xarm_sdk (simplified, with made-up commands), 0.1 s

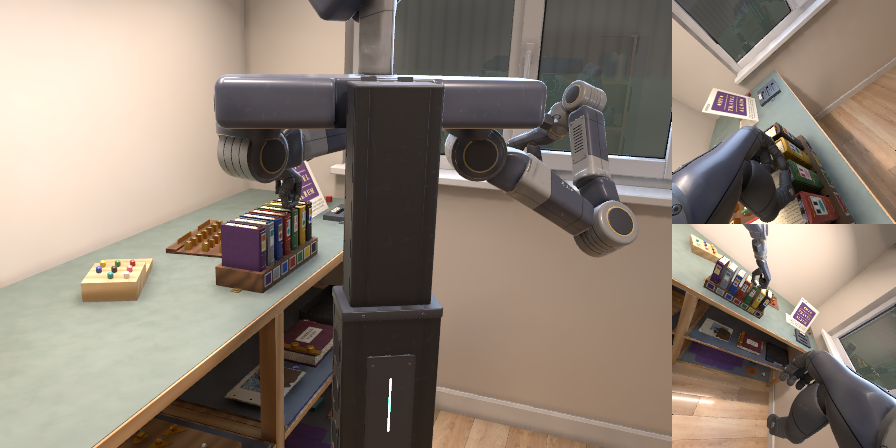R 323 -416 290, 14 0 -99, 78 62 11, 50, tips 15 14 124, 21 79 125, 4 79 125, -13 80 122, -27 82 109. L 575 103 160, 0 0 -100, -87 49 0, 0, tips 18 -36 107, 19 -52 109, 7 -43 74, -10 -40 66, -22 -39 60. Base. Camera -1059 224 590, 95 -14 -28, -14 -99 2
right.set_servo_cartesian([323.4, -415.6, 290.0, 173.7, 4.9, 127.8])
right.set_gripper_position(441)
right.move_thumb(14.5, 14.4, 124.0)
right.move_index(20.9, 78.9, 125.3)
right.move_middle(4.3, 79.5, 125.0)
right.move_ring(-12.7, 80.3, 121.5)
right.move_little(-27.2, 82.0, 109.2)
left.set_servo_cartesian([574.8, 102.7, 159.9, 179.9, -0.1, -119.6])
left.set_gripper_position(0)
left.move_thumb(17.7, -36.3, 106.8)
left.move_index(19.0, -52.0, 108.5)
left.move_middle(6.5, -43.2, 74.1)
left.move_ring(-10.2, -40.3, 65.8)
left.move_little(-21.7, -39.0, 59.7)
base.move(0.0, 0.0, 0.0)

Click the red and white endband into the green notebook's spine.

right.set_servo_cartesian([323.4, -415.6, 290.0, 173.8, 4.8, 127.8])
right.set_gripper_position(442)
right.move_thumb(14.7, 14.1, 124.0)
right.move_index(20.8, 79.6, 125.0)
right.move_middle(4.3, 79.4, 124.8)
right.move_ring(-12.8, 80.2, 121.5)
right.move_little(-27.3, 82.4, 108.8)
left.set_servo_cartesian([574.9, 102.8, 159.8, 179.9, -0.1, -119.6])
left.move_thumb(17.7, -40.7, 105.8)
left.move_index(18.9, -51.3, 108.3)
left.move_middle(6.5, -43.3, 73.7)
left.move_ring(-10.4, -40.2, 65.0)
left.move_little(-21.2, -38.9, 59.5)
base.move(0.1, 0.1, 0.0)
